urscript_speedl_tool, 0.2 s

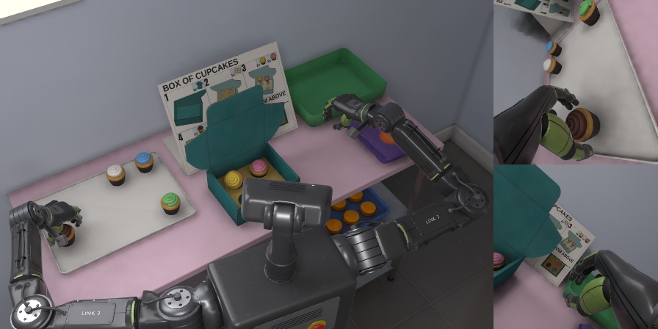R 240 1214 1282, -27 91 33, -57 -42 71, 22, tips 15 28 125, 24 65 125, 6 65 126, -10 40 66, -21 39 59. L -529 1378 1008, -22 97 10, -56 -4 -83, 73, tips 15 -3 125, 24 -91 126, 6 -91 125, -10 -41 65, -22 -39 59. Base. Camera 1422, -1 74 68, 100 1 0

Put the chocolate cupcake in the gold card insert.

speedl(in_tool([0.000, 0.000, 0.000, 0.00, 0.00, 0.00]), a=5) # right
rq_move(196) # right
set_thumb([0.000, 0.000, 0.000]) # right
set_index([0.000, 0.000, 0.000]) # right
set_middle([0.000, 0.000, 0.000]) # right
set_ring([0.000, 0.000, 0.000]) # right
set_little([0.000, 0.000, 0.000]) # right
speedl(in_tool([0.001, 0.001, 0.007, 0.00, 0.00, 0.00]), a=5) # left
rq_move(60) # left
set_thumb([0.000, 0.000, 0.000]) # left
set_index([0.000, 0.000, 0.000]) # left
set_middle([0.000, 0.000, 0.000]) # left
set_ring([0.000, 0.000, 0.000]) # left
set_little([0.000, 0.000, 0.000]) # left
set_base([0.000, 0.000, 0.00])
